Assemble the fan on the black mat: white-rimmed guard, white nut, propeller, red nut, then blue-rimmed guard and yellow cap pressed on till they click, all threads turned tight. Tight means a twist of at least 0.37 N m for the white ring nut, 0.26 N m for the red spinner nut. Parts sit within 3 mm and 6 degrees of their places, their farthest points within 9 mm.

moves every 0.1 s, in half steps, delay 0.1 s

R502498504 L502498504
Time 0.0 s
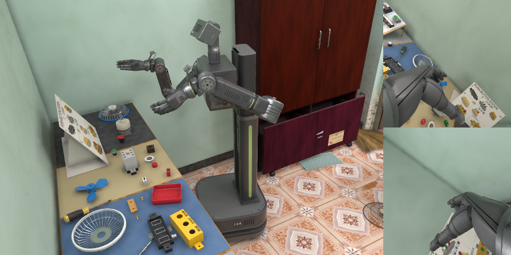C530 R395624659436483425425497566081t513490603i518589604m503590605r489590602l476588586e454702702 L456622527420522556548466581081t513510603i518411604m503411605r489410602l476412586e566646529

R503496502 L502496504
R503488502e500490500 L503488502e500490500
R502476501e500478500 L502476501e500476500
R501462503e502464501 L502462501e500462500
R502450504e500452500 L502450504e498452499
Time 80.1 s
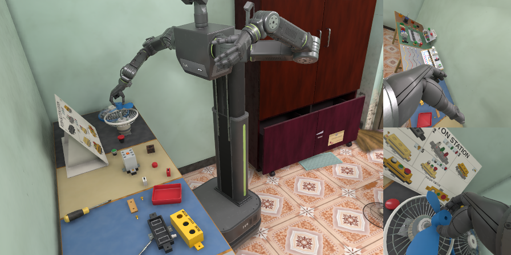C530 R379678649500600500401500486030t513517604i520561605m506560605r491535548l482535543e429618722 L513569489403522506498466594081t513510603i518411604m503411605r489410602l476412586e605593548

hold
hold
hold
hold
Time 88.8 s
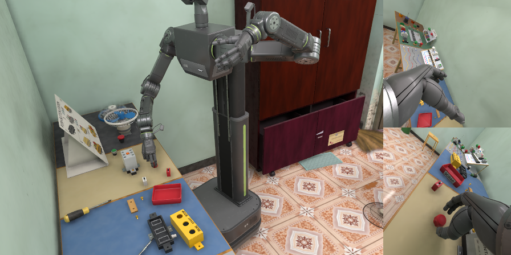C530 R434717553500600500514500401039t512514604i520566606m505565606r492534556l482533550e428659649 L513570489403522506498466594081t513510603i518411604m503411605r489410602l476412586e605593548

hold
hold
hold
Rt500503500i500496499m500496499
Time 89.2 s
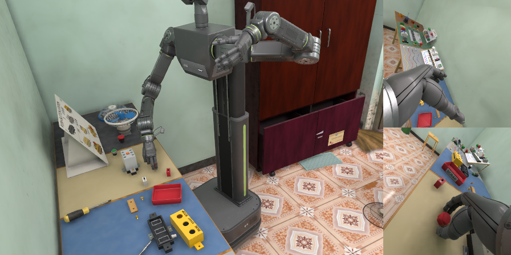C530 R434720553500600500515500401039t512514604i520566606m505565606r492534556l482533550e429660649 L513570489403522506498466594081t513510603i518411604m503411605r489410602l476412586e605593548

Rt500505500i500494499m500494499
Ri500494500
Rt500504500i500496500m500495500
Rt500503500i500496500m500496500
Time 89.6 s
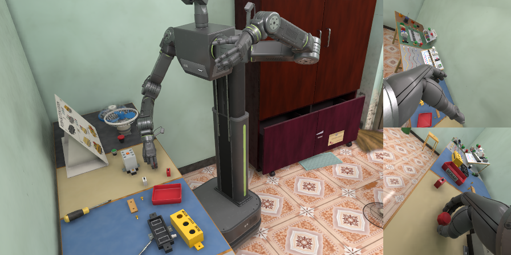C530 R434720553500600500514500401029t512518604i520560605m505560605r492534556l482533550e429660649 L513570489403522506498466594081t513510603i518411604m503411605r489410602l476412586e605593548

Rt500503500i500495500m500496500
Rt500503500m500496500
Rt500499500m500496500
Rt501506499i500498499m500498499r500500499
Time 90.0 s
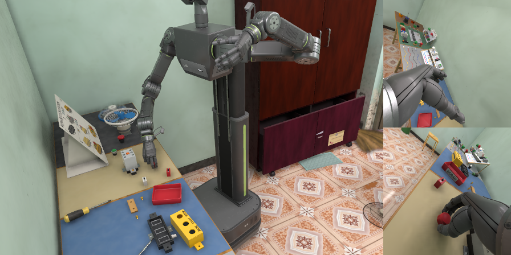C530 R434720553500600500514500401024t512519604i520556606m505556605r492534556l482533550e429660649 L513570489403522506498466594081t513510603i518411604m503411605r489410602l476412586e605593548

Rt502514497i499495498m500496498r500500497l501500498
Rt502521494i499492497m500494497
Rm500493497
Rt501512497i499493498m500494498r500500498l501500498
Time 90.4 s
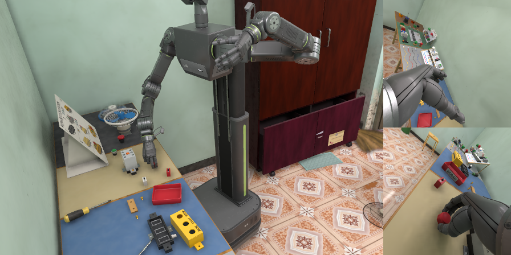C530 R434720553500600500514500401021t513522604i520556605m505556605r492534553l482533548e429660649 L513570489403522506498466594081t513510603i518411604m503411605r489410602l476412586e605593548

Ri499492498r500500498
Rr500500498l500500498
Rr500500498l500500498
hold
R501496503r500500498l500500498
R501488503
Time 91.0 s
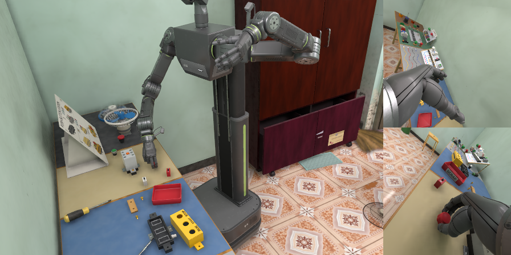C530 R434720553500600500514500401022t513521604i520556605m505555605r492534550l482533546e429660649 L513570489403522506498466594081t513510603i518411604m503411605r489410602l476412586e605593548

R497472505
R493454512r500501498l500501499
R483434523e467482526
R474416533
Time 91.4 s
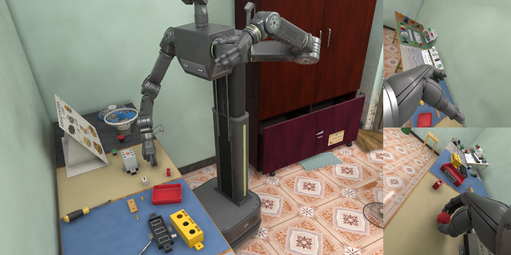C530 R433717554500600500514500401022t513521604i520556605m505555605r492534549l482533544e428659650 L513570489403522506498466594081t513510603i518411604m503411605r489410602l476412586e605593548

R462408549t501515496m500493498r499501499l500501499
R450408561t501517496i499491498
R441418574t501518495i498490498m500492497
R434432581i498490497r500501500
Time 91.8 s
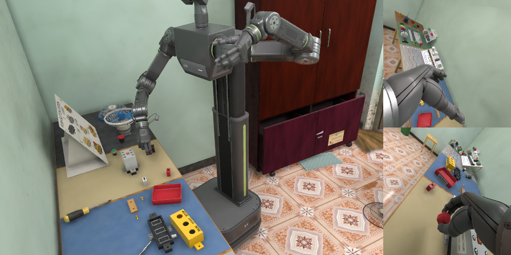C530 R428703561500600499514499401021t513522604i520556605m505555605r491535547l482535543e420655658 L513570489403522506499466594081t513510603i518411604m503411605r489410602l476412586e605593548

R429448590
R424460594m499491497
R420470596
R419474598
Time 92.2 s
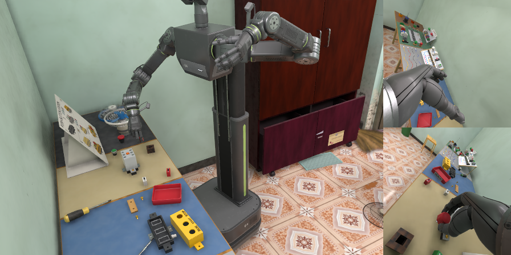C530 R416693574500600500514500401021t512522604i520556605m505555605r491536547l482535543e413647672 L513570489403521506499466594081t513510603i518411604m503411605r489410602l476412586e605593548

R419476598
R421476599
R421476599
R421476599t501512497i500493499m500495498
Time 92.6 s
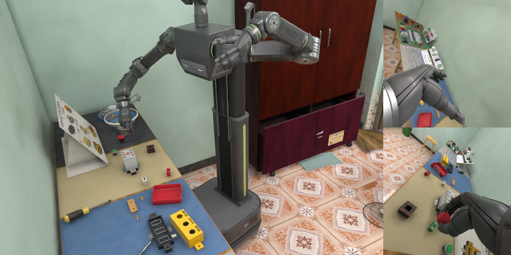C530 R403689590500600500515500401021t512522604i520556605m505555605r492536547l482535543e410638686 L513570489403522506499466594081t513510603i518411604m503411605r489410602l476412586e605593548

R422476597
R420476596i499493498
R420476596
R419476598
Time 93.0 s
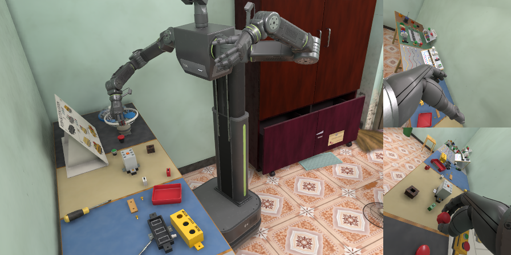C530 R389685607501600499514499401022t512522604i520556606m505556605r492536547l482535543e410628697 L513570489403522506499466594081t513510603i518411604m503411605r489410602l476412586e605593548

R424478594
R431480586
R443482571
R460486553
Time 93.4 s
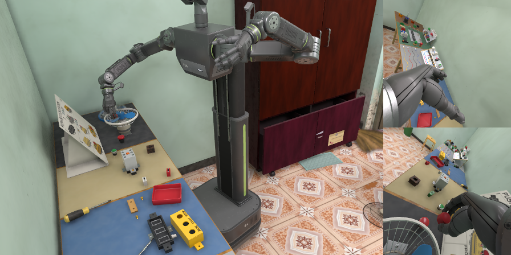C530 R376681622501600499515499401022t512522604i520556605m505555605r492536547l482535543e411621704 L513570489403522506499466594081t513510603i518411604m503411605r489410602l476412586e605593548

R475492532
R489496517
R496498507
hold
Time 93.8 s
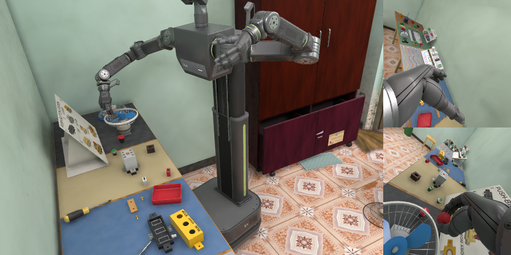C530 R371680629501600500515500401022t512522604i520556605m505555605r492536547l482535543e412619706 L513570489403522506498466594081t513510603i518411604m503411605r489410602l476412586e605593548

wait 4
R503498499
hold
hold
R502500501
R502500501
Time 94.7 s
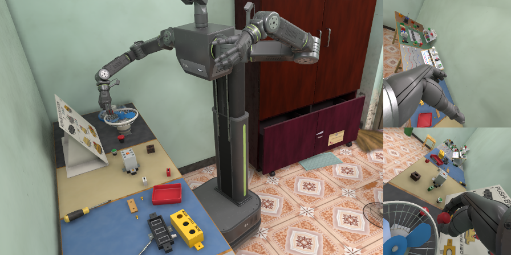C530 R371680629501600500514500401022t512522604i520556605m505555605r492536547l482535543e411619705 L513570489403522506498466594081t513510603i518411604m503411605r489410602l476412586e605593548

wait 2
B496498500
B485491500
B472483500
B464478500
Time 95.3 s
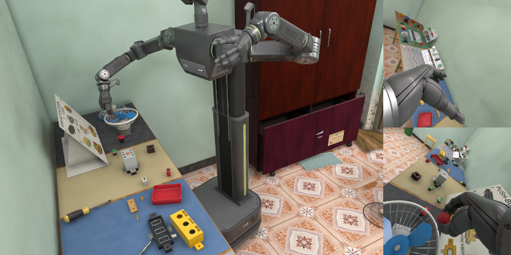C530 R371680630501600500514500401022t512522604i520556605m505555605r492536547l482535543e413619708 L513570490403522506498465594081t513510603i518411604m503411605r489410602l476412586e607593551

B463478501
B470482501
B484490500
hold
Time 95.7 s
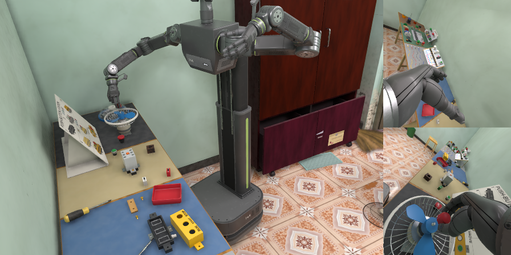C530 R379679650500600499515499401022t512522604i520556605m505555605r492536547l482535543e419618724 L522568511402521506498467594081t513510603i518411604m503411605r489410602l476412586e613594568

hold
Rt500513497
hold
R506496513499500502500
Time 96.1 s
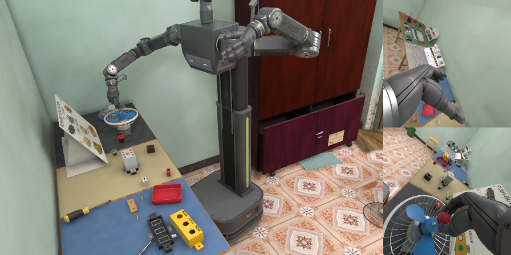C530 R377680647501600500515500401022t512521604i520556605m505555605r492536547l482535543e419619725 L520571507403522506498465594081t513510603i518411604m503411605r489410602l476412586e613593568

hold
hold
hold
hold
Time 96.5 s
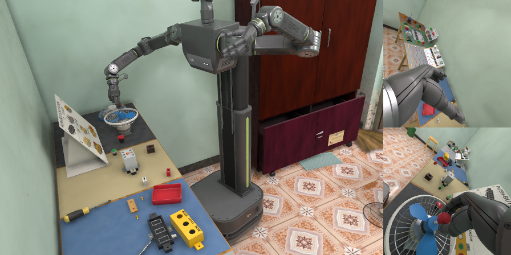C530 R378679649500600500515500401022t512521604i520556605m505555605r492536547l482535543e419619726 L521569510403522506498466594081t513510603i518411604m503411605r489410602l476412586e613593568

hold
hold
hold
R502508501
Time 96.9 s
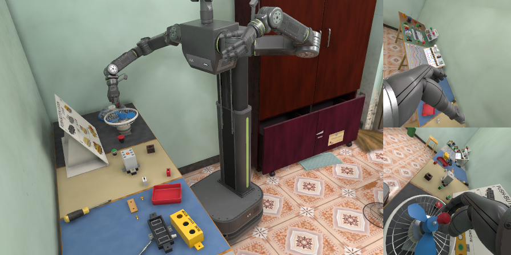C530 R378680649500600500515500401022t512521604i520556605m505556605r492536547l482535543e419619725 L520570509403522506498466594081t513510603i518411604m503411605r489410602l476412586e613593568

R502518501
R502530501
R502538501
R503536502
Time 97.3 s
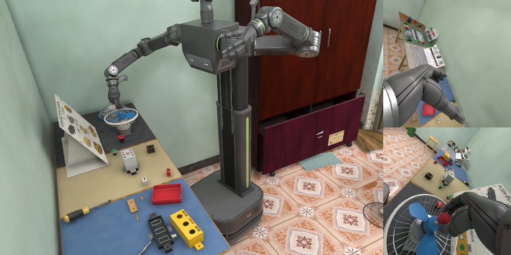C530 R378682649500600500515500401022t512521604i520556605m505555605r492536547l482535543e419620725 L520570509403522506498466594081t513510603i518411604m503411605r489410602l476412586e613593568

R503530502
R502520501
R502512501500506500500
R502506501500534500500
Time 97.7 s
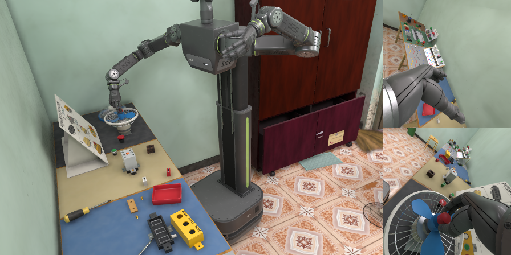C530 R378688649500600500515500401022t511521604i520556605m505556605r492536547l482535543e419623724 L520570509403522506498466594081t513510603i518411604m503411605r489410602l476412586e613593568

R501506503502566501500t502515495m500493497
R500502504502592501500t503517495i499491498m500492497
R502500504500602500500t504518494i499490497m500490496 L502498504
R505500503497604501500t503517495i499489497
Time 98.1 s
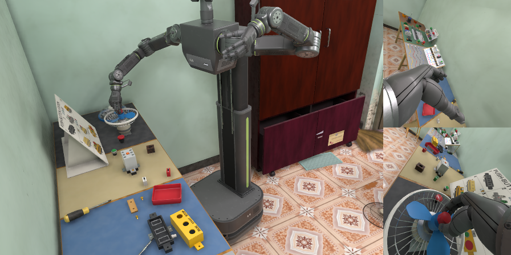C530 R378689649500600502485502401021t512523604i520557605m505556605r492536547l482535543e421619727 L521570509403522506498466594081t513510603i518411604m503411605r489410602l476412586e613593568

R504500500497604501500
R503498502496606502500
R502498501498602503500t502512497i498492498m500492498
R501496503498576503500t501504499i499497499m500497499
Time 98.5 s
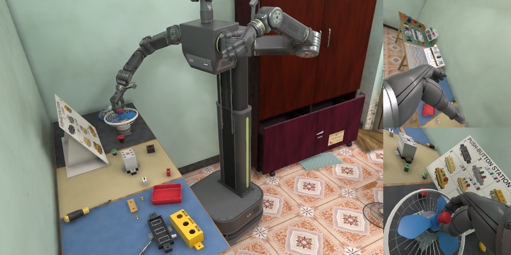C530 R378689649501600501432502426021t511523604i521557605m505557605r492536547l482535543e423619730 L520570509403522506498466594081t513510603i518411604m503411605r489410602l476412586e613593568

R499496502498544503500t500499500i500501500m500501500
R489496495499518502500t500499500i500501500m500501500
R479494489t500499500i500502500m500502500
R481494478500500500500t500499500i500503500m500503500
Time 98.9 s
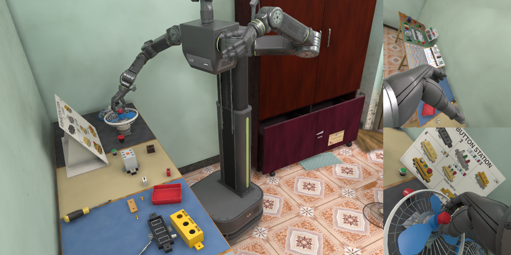C530 R378688648500600500412500452025t511520604i520558605m505558605r492536547l482535543e424625728 L521570509403522506498466594081t513510603i518411604m503411605r489410602l476412586e613593568

R488496471t501498499i500506500m500506500r500500501l500500501
R485498467t502499499i500508500m500508500r500499504l501498502
R480498468t505502499m500506500r500499503l500498504
R469498478r500499505l500499503
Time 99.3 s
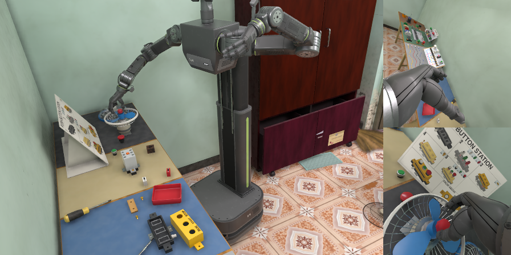C530 R376688645500600500412500452044t509507604i520563605m505563605r492535548l482534544e423629725 L521569509403522506498466594081t513510603i518411604m503411605r489410602l476412586e613593568

R463498491t503510500r500499504l500500502
R462498511t499511500r500499504l501500501
R470500528t495512500r500500502l500500501
R484500540r500500502l500500501
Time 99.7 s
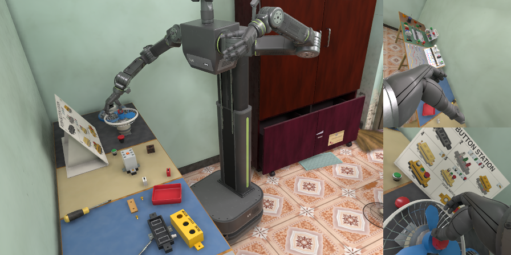C530 R371688642500600500412500453046t521508604i520567605m505567605r492534554l482533547e422631721 L521570508403521506498466594081t513510603i518411604m503411605r489410602l476412586e613593568

R501502543t488505500r500500501l500500501
R520502536t488498500l500500501
R533502523t491493501l500500501
R537500505t495489501l500500501
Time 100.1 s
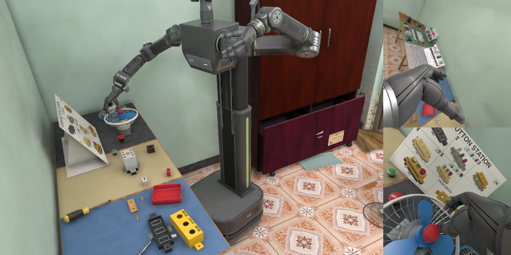C530 R369688647500600500412500453031t512524603i520567605m505567605r492534555l482533548e423627725 L520570509403522506498466594081t513510603i518411604m503411605r489410602l476412586e613593568

R535498489t499489501l501500501
R525500476t502490501
R515500469t506492501l501500501
R500500467t509496501l500500501
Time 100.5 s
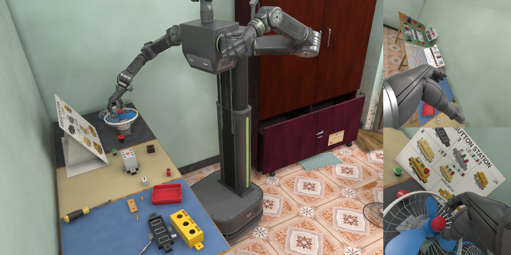C530 R375688647500600500412500452042t503512604i520567605m505567605r492534555l482533549e424627726 L520570509403522506498466594081t513510603i518411604m503411605r489410602l476412586e613593568

R486498470t511500501
R473498478t510505501
R463498491t508509501
R463500510t503513500
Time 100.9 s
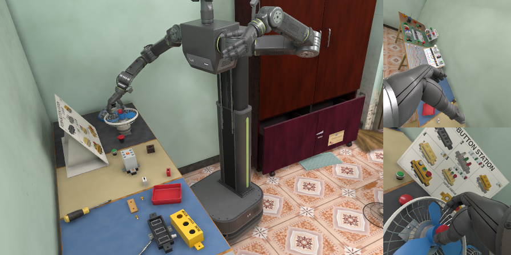C530 R374688643500600500412500452054t514501604i520567605m505567605r492534555l482533550e423631722 L521570509403522506498466594081t513510603i518411604m503411605r489410602l476412586e613593568

R470500526t498515500
R484500537t496513499
R499500542t490512500
R513502539t484506500
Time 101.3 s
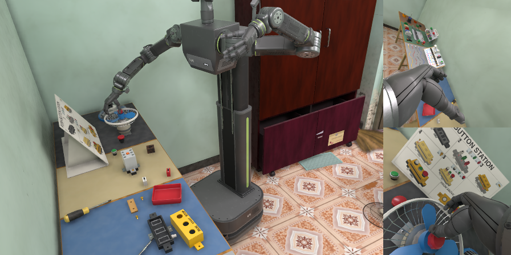C530 R370688644500600500412500453041t528513604i520567605m505567605r492534555l482533550e422630722 L521570508403521506498466594081t513510603i518411604m503411605r489410602l476412586e613593568

R527502529t484497501
R535504513t484489502
R536504495t489482502
R530502479t495478503
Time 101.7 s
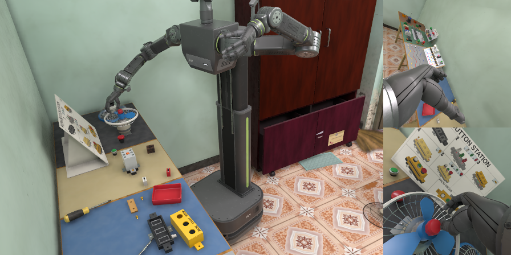C530 R372688648500600500412500453024t511530601i520567605m505567605r492534555l482533550e424626727 L520570509403522506498466594081t513510603i518411604m503411605r489410602l476412586e613593568

R519502470t501478502
R504502464t506483502
R488500466t510491501
R473500478t512498502
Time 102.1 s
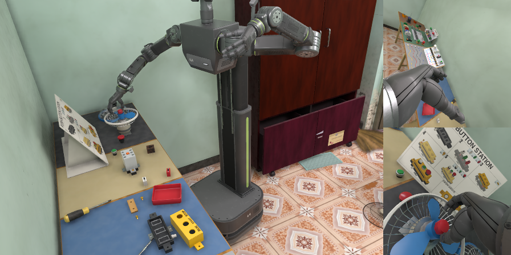C530 R375688645500600500412500452050t501504603i520567605m505567605r492534555l482533550e424629725 L521569509403522506498466594081t513510603i518411604m503411605r489410602l476412586e613593568

R465500492t513504501
R463500510t509510501
R468500525t503515501
R480500535t497517500
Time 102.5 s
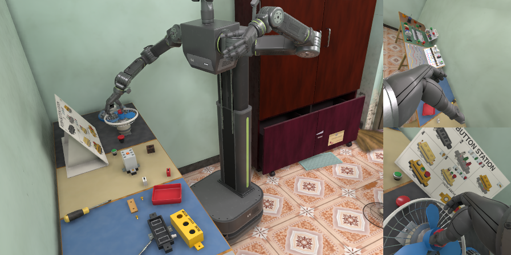C530 R371688642501600500412500452057t520497604i520567605m505567605r492534555l482533550e423631721 L521570509403521506498466594081t513510603i518411604m503411605r489410602l476412586e613593568

R498502541t494516500
R512502536t489518500
R521502527t485516500
R525502513t481514500
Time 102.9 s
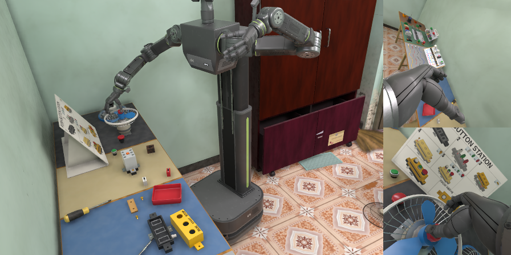C530 R371688646500600500412500453047t532507603i520567605m505567605r492534555l482533550e423628725 L521570508403521506498466594081t513510603i518411604m503411605r489410602l476412586e613593568

R525502502t480511500
R526502504t481509500
R527502510t483509499e501484513
R519502512t484508498
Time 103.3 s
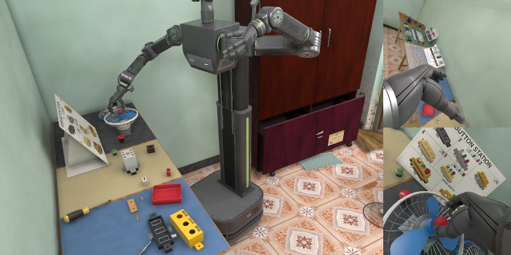C530 R376688647500600500412500453040t518514604i520567605m505567605r492534555l482533550e425627727 L521570509403521506498466594081t513510603i518411604m503411605r489410602l476412586e613593568

Rt488505498
R505500503t498498500
Rt507492502
Rt509491502
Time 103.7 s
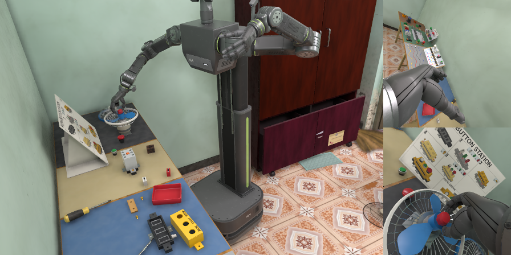C530 R378689649500600500412500452033t503521602i520567605m505567605r492534555l482533550e425625729 L520570509403522506498466594081t513510603i518411604m503411605r489410602l476412586e613594568

Rt507494501
R486498508
R456498517
R455498512500498500500t501499500
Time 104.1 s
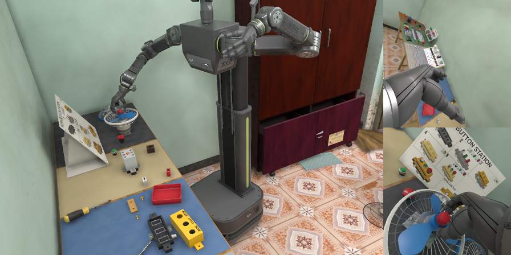C530 R378689649500600500412500452042t512512604i520567605m505567605r492534555l482533550e424625728 L521570509403522506498466594081t513510603i518411604m503411605r489410602l476412586e613594568

R488498490500494500500
R520498465500492500500
R529498443499490502500
R545498451499488502500
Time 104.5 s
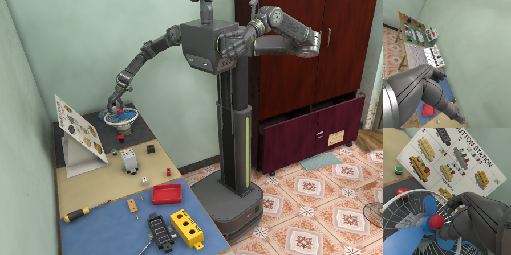C530 R374689648500600500413500450043t510511604i520567605m505567605r492534555l482533550e424626727 L520570509403522506498466594081t513510603i518411604m503411605r489410602l476412586e613594568

R573498485500488500500t505505501
R567500526500488500500t503504500
R522500552500488500500t501501500
R477498566498488499500
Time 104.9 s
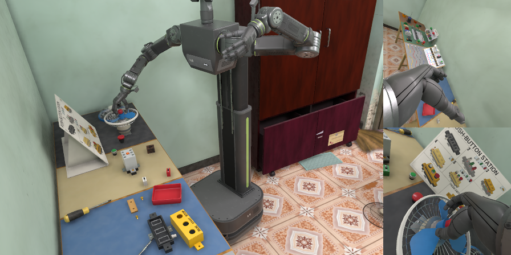C530 R383689644500600501417500444042t513512605i520567605m505567605r492534555l482533550e425627728 L520570508403522506498466594081t513510603i518411604m503411605r489410602l476412586e613594568

R457498579500488500500t499500500
R445500557500490500500
R433500505500490500500i498495500m499494499
R449500461500490500500i498493500m500499500
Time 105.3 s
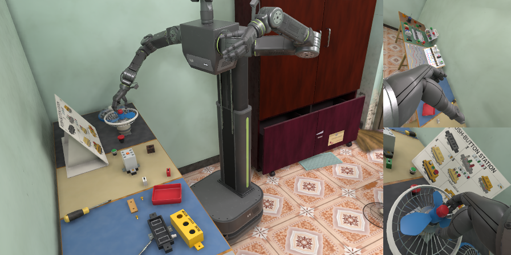C530 R379689654500600500421500439045t513512604i521572605m505568605r492534555l482533550e425616733 L520570508403522506498466594081t513510603i518411604m503411605r489410602l476412586e613594568

R490498444500488500500i499498500
R528500442500488500500
R540498440500488500500i500501500
R553498460500490500500
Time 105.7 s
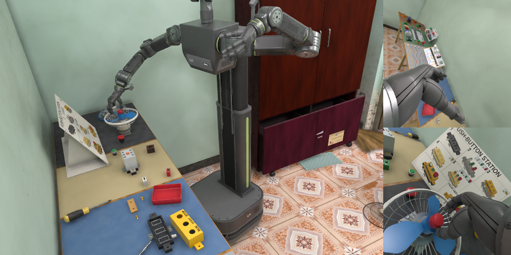C530 R374689648500600500425500434043t510511604i519566605m505567605r492534555l482533550e423623728 L520570509403522506498466594081t513510603i518411604m503411605r489410602l476412586e613594568

R574498502499490502500t506505500
R561500539500488500500
R511500554500488500500t501501500
R464500560498488499500
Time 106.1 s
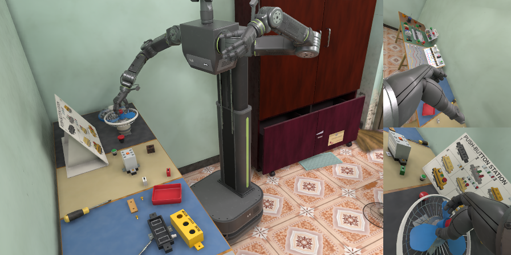C530 R384689645499600500430500429042t513512604i520567605m505567605r492534555l482533550e424622730 L520570509403522506498466594081t513510603i518411604m503411605r489410602l476412586e613594568

R443500568498488499500
R435500546500490500500m498495499
R433500493502490501500i499495500m499494499
R457498452500490500500i499493500m500498500
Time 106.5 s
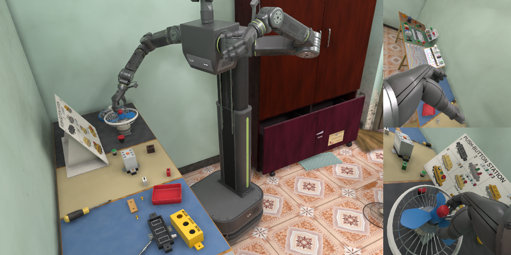C530 R378689654500600500435500424046t513512604i521572605m505568605r492534555l482533550e424614733 L521570508403522506498466594081t513510603i518411604m503411605r489410602l476412586e613594568

R503498443500488500500i500498500
R538498448500488500500m500501500
R552498448500488500500i500501500
R560498472499488502500
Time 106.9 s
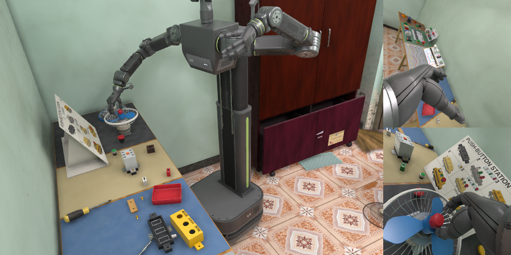C530 R375689647500600500440500420043t511511604i520566605m505566605r492534555l482533550e422621728 L520570509403522506498466594081t513510603i518411604m503411605r489410602l476412586e613594568

R571498519499490502500
R551500551500490500500t502504500
R501500555500488500500t500501500
R455500549499488497500
